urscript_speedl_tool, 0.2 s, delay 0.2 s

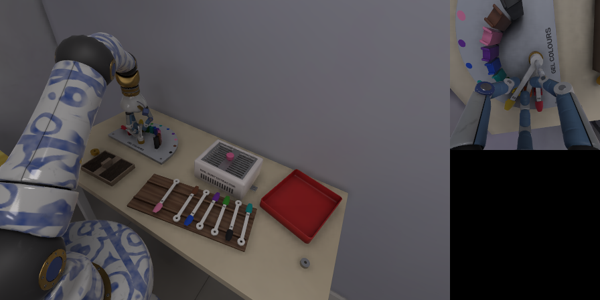R -293 524 733, 2 100 1, -97 2 -23, 21, tips 0 -19 146, 16 9 146, -16 9 146. Base. Camera 1323, 6 64 77, 100 -9 0

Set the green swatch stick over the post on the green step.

speedl(in_tool([0.026, -0.018, -0.162, 0.00, 0.00, 0.09]), a=5)
rq_move(216)
set_thumb([0.000, 0.000, 0.000])
set_index([0.000, 0.000, 0.000])
set_middle([0.000, 0.000, 0.000])
set_base([0.000, 0.000, 0.00])
